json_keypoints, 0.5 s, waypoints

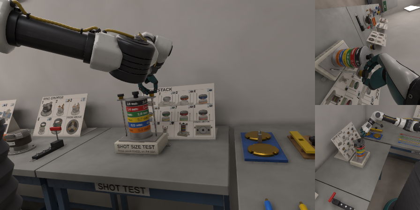R 505 -540 278, 51 -22 -83, 40 91 0, 22, tips 14 28 124, 24 66 125, 6 64 124, -10 41 57, -22 41 51. Base. Camera -421 -513 367, 98 -5 -17, -7 -99 -11
{"arm": {"points": [444.4, -513.1, 378.3, 496.6, -559.4, 278.4, 513.7, -520.9, 278.3], "thumb": [14.4, 27.8, 123.8], "index": [23.7, 65.5, 124.6], "middle": [5.5, 64.3, 124.5], "ring": [-9.9, 41.4, 57.3], "little": [-21.8, 41.0, 51.4]}, "base": [0.0, 0.0, 0.000]}

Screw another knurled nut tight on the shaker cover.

{"arm": {"points": [474.5, -478.7, 377.1, 494.1, -544.3, 277.6, 518.3, -531.3, 277.5], "thumb": [17.7, 56.1, 113.4], "index": [22.0, 52.7, 120.7], "middle": [5.8, 52.2, 119.9], "ring": [-9.9, 41.6, 57.0], "little": [-21.6, 41.5, 50.9]}, "base": [-0.1, 0.0, 0.000]}
